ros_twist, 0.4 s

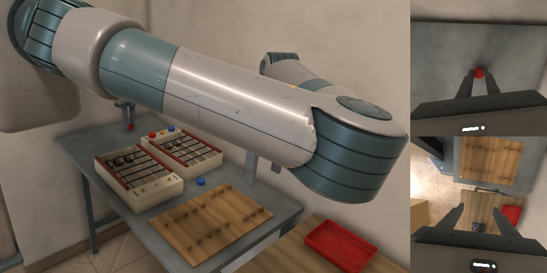R 444 -380 301, 0 0 -100, 100 0 0, 88. L 589 587 18, 0 0 -100, 98 18 0, 30. Base. Camera -103 -767 725, 60 66 -45, 76 -65 5

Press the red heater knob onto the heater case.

right_twist: {linear: {x: 0.000, y: 0.000, z: 0.000}, angular: {x: 0.00, y: 0.00, z: 0.00}}
right_gripper: {position: 0.088}
left_twist: {linear: {x: -0.018, y: -0.072, z: 0.165}, angular: {x: 0.01, y: 0.02, z: 0.47}}
left_gripper: {position: 0.021}
cmd_vel: {linear: {x: 0.000, y: 0.000}, angular: {z: 0.000}}
